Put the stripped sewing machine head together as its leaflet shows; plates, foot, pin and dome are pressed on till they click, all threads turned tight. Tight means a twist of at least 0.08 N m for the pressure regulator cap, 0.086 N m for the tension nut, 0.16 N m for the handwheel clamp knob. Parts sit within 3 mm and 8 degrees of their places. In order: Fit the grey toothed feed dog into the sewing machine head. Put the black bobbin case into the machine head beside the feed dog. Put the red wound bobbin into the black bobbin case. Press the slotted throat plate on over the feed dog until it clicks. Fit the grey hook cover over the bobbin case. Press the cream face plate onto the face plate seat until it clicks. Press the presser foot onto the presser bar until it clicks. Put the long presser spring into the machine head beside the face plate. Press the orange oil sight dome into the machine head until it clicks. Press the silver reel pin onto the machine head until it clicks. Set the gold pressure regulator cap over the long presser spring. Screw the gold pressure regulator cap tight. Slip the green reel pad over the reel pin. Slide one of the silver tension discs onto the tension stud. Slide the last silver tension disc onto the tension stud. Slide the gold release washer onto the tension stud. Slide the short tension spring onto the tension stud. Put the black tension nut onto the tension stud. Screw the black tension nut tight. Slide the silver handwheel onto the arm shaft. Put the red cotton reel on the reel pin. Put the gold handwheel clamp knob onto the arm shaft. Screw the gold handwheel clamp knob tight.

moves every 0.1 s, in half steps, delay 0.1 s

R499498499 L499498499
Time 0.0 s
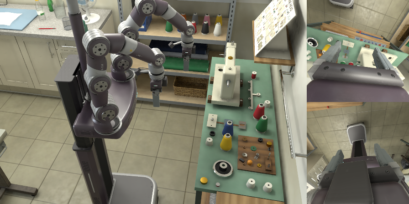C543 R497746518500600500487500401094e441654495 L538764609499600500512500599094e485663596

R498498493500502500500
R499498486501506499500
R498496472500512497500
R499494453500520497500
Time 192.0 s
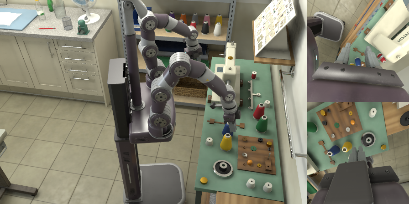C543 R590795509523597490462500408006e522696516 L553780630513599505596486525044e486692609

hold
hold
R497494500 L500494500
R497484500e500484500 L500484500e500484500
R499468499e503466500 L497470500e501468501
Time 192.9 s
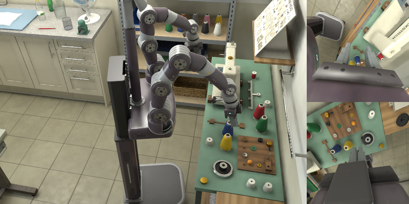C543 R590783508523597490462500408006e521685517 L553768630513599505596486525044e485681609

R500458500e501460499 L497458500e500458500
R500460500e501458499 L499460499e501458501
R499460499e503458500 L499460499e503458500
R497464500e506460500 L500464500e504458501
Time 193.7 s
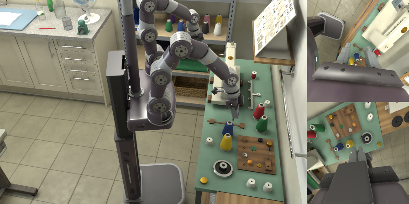C543 R590771509523597490462500408006e522672516 L553756630513599505596487525044e487667609

hold
hold
B500501503
B501506513
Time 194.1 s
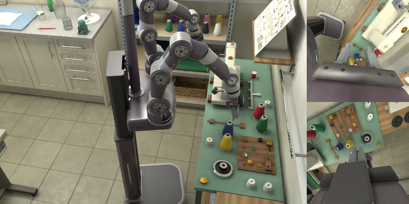C543 R590771509523597490462500408006e522672516 L553756630513599505596486526044e486668609

B501513528
B501520543
B502525554
B502530564
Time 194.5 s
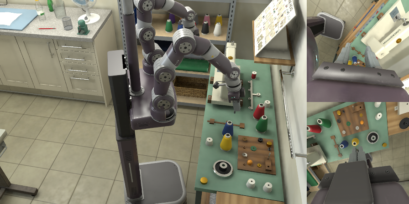C543 R596771530524597493473500404006e527672530 L545756646512599506592486537044e481668617

B501532569
B501533570
B502531568
B502528561
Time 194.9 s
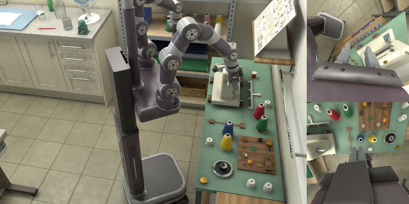C543 R600771564525597498491500400006e532672548 L528756669511599508584487553044e472668627

B501523551
B501518538
B501512525
B501504511
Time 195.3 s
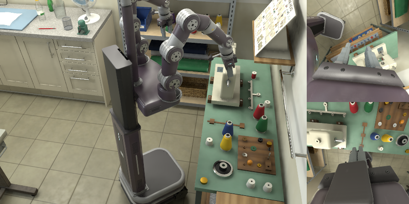C543 R598771592525597501506500400006e534672569 L511756685510599510575486565044e461668636

B504501511
B510502522
B517504538
B523506551
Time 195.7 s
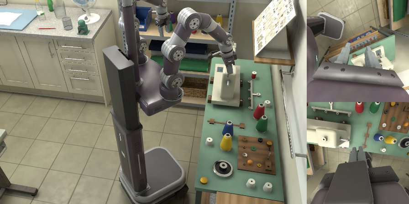C543 R601771601525597504513501401006e538672575 L508755688509599511570486570044e461668638

B528508561
L502502507 B531510568
B531510570
B530509569
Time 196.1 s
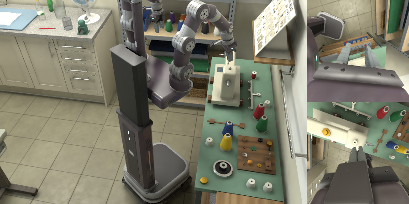C543 R606771638524597508532500405006e550672598 L498756704506599512555487582044e462668644

B528508564
B524507555
B518506542
B513504529
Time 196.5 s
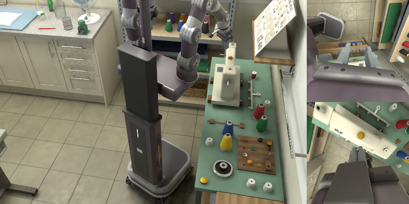C543 R605771667522597512548500412006e555672618 L487756715504599513540487591044e461668649

B506501514
hold
hold
hold
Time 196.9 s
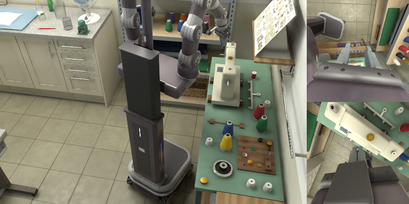C543 R603771671522597513550500413006e556672621 L485756715504599513538486592044e461668649

hold
hold
hold
hold
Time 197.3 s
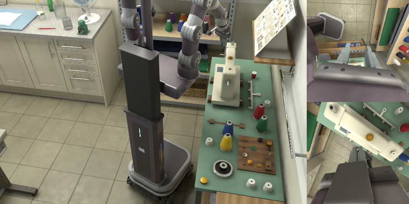C543 R604771671522597513550500413006e556672621 L485756715504599513538487592044e461668649

hold
R506498508500498500500
R517496523500494500500
R532494545500488500500
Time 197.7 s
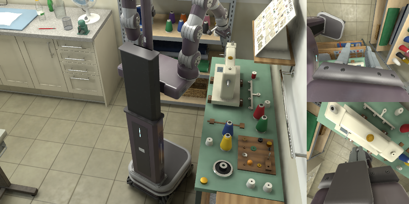C543 R605771672522597513551500414006e556672622 L485756715504599513538486591044e461668649

R545494564501482499500
R556494576501480499500
R560492580501478499500
R559492579501478499500
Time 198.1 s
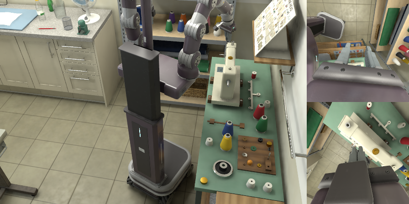C543 R615770686520597515562499421006e564677631 L485756715504599513538486591044e461668649

R552494571503480497500
R540494554504484498500
R528494535504490498500
R517496520501494499500
